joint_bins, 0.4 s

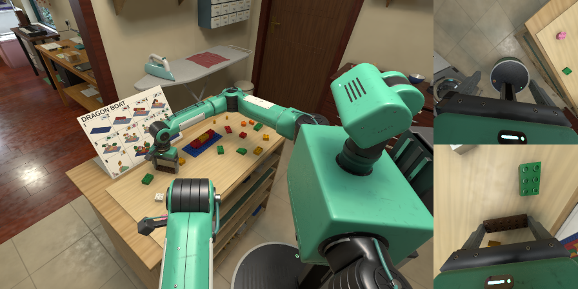R joints 81 47 -89 91 84 -85 -37, 637 -288 28, 0 0 -100, 99 -16 0, 95. L joints 101 48 -76 128 -70 103 -91, 412 177 252, 0 0 -100, 10 -99 0, 110. Torso joints 556. Base. Camera 354 414 792, 6 -76 -65, -99 -10 3

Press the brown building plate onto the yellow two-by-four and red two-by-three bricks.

139 158 129 150 136 120 139 197 128 128 128 128 128 128 128 255 128 128 128 128
